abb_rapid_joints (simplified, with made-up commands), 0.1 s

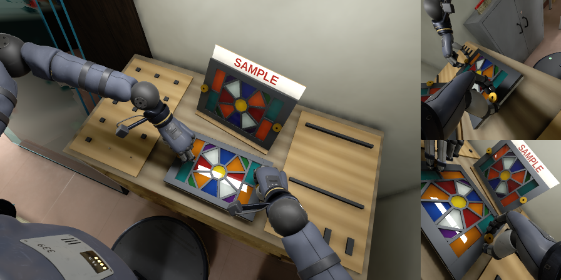R joints 80 70 -97 124 57 -46 35, 467 -218 45, 0 0 -100, 85 52 0, 31, tips 15 23 124, 23 69 125, 6 70 125, -10 41 61, -21 39 55. L joints 92 38 -109 108 112 -43 -43, 428 42 44, -1 1 -100, 16 99 1, 30, tips 16 -24 125, 24 -69 125, 6 -69 125, -10 -42 60, -22 -40 55. Torso joints 671. Base. Camera 270 -195 708, 34 25 -91, 54 -84 -3
T_ROB_R: MoveAbsJ [80.1,69.5,-97.1,124.5,57.0,-46.1,35.0], v10, fine, tool0;
T_ROB_R: g_MoveTo 31.2;
T_ROB_R: Set_thumb [15.1,23.2,124.3];
T_ROB_R: Set_index [23.1,68.9,125.3];
T_ROB_R: Set_middle [6.3,69.9,124.8];
T_ROB_R: Set_ring [-10.1,41.2,60.8];
T_ROB_R: Set_little [-21.2,39.4,55.1];
T_ROB_L: MoveAbsJ [92.0,37.7,-109.1,107.7,111.8,-42.6,-43.3], v10, fine, tool0;
T_ROB_L: g_MoveTo 29.8;
T_ROB_L: Set_thumb [15.8,-24.0,124.7];
T_ROB_L: Set_index [23.8,-68.8,125.2];
T_ROB_L: Set_middle [5.8,-68.8,125.1];
T_ROB_L: Set_ring [-10.3,-42.1,60.3];
T_ROB_L: Set_little [-21.9,-39.8,54.6];
Set_torso [671.1];
Set_base [0.0,0.0,0.0];

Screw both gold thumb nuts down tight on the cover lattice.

T_ROB_R: MoveAbsJ [81.1,69.9,-97.8,122.2,65.2,-42.9,22.3], v100, fine, tool0;
T_ROB_R: g_MoveTo 30.4;
T_ROB_R: Set_thumb [15.1,24.2,124.3];
T_ROB_R: Set_index [24.1,68.8,125.3];
T_ROB_R: Set_middle [6.6,69.1,125.5];
T_ROB_R: Set_ring [-10.1,40.2,65.8];
T_ROB_R: Set_little [-21.3,39.4,58.1];
T_ROB_L: MoveAbsJ [97.5,39.0,-116.4,114.3,97.2,-31.8,-17.1], v300, fine, tool0;
T_ROB_L: g_MoveTo 29.4;
T_ROB_L: Set_thumb [15.6,-24.5,124.7];
T_ROB_L: Set_index [23.8,-68.9,125.2];
T_ROB_L: Set_middle [6.6,-68.9,125.1];
T_ROB_L: Set_ring [-10.3,-39.5,63.6];
T_ROB_L: Set_little [-20.9,-38.8,58.6];
